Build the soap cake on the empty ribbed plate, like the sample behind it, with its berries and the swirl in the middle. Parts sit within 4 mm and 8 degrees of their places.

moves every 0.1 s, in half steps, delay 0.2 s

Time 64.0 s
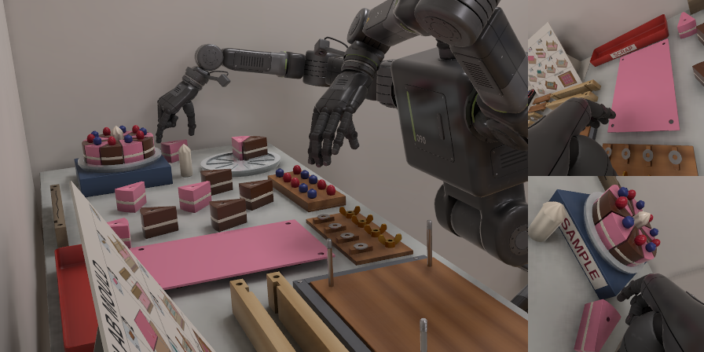C516 R437608720485597521420501440056t515499624i515595625m506544574r490540566l479539559e537573738 L528585566500600500567500574096t515512623i521394624m504394625r487393622l472396602e569522510

hold
Ri500501500
hold
Rt500503500i500497500
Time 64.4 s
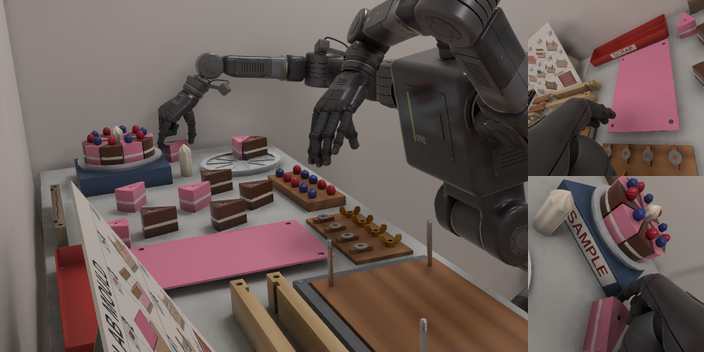C516 R437613720485597521420501440053t515501625i515594626m506543574r490540566l478539560e538573738 L528585566500600500567500574096t515512623i521394624m504394625r487393622l472396602e569522510

Ri500496500
Rt500503500
Rt500503500i500496500
Rt500503500i500496500
Rt500503500
Rt500503500i500496500
Rt500503500i500496500
Rt500502500i500498500m500500499r500500499l501500499
Rt500506500i500494500m500500497r500500498l501500498
R503496498t501511500i501489500r500500497l501500497
Rm500500497r500500497
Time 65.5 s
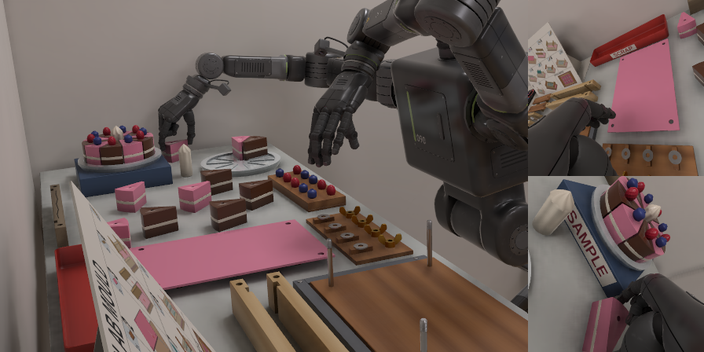C516 R437613720485597521420501440045t515505625i515586626m506544574r490540566l479539560e538573738 L528585566500600500567500574096t515512623i521394624m504394625r487393622l472396602e569522510

Rt500512500i501489500m500500497r500500497l501500497
Rm500500497r500500497
Rm500500497r500500497l500500498
Rm500500497r500500497l500500498
